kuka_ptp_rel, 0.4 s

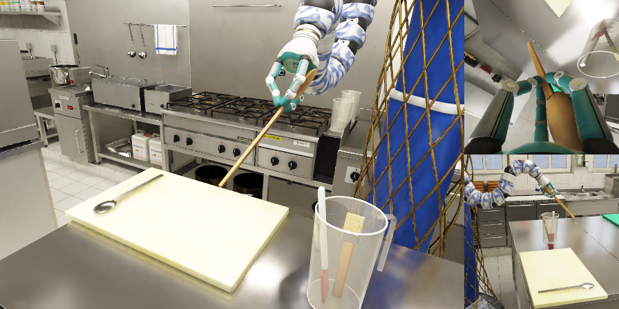R joints -47 10 9 32 16 -39 -89, 628 310 437, 48 42 -77, -78 60 -16, 10, tips 0 -7 145, 15 7 146, -15 7 146. Torso joints 872. Camera 916 907 585, -27 -89 -38, -96 28 3

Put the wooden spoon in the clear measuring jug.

PTP_REL {A1 -6.70, A2 1.76, A3 7.99, A4 -0.87, A5 16.94, A6 -0.10, A7 26.37}
GRIP(6.2)
